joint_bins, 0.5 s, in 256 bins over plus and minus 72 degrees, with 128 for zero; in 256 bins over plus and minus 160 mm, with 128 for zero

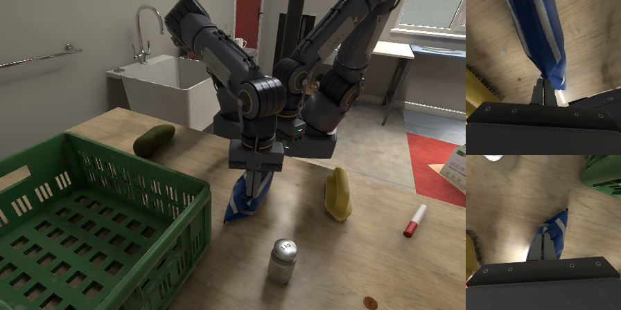R joints -12 59 31 70 -45 74 36, 529 35 80, 0 1 -100, 28 -96 -1, 3. L joints -35 29 -8 116 -19 47 8, 361 63 79, 0 0 -100, -56 -83 0, 2. Torso joints 535. Base. Camera 974 124 480, -79 -25 -56, -33 94 4

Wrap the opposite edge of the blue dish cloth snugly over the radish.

127 131 127 128 127 126 130 12 131 130 127 129 127 124 126 0 128 128 128 128
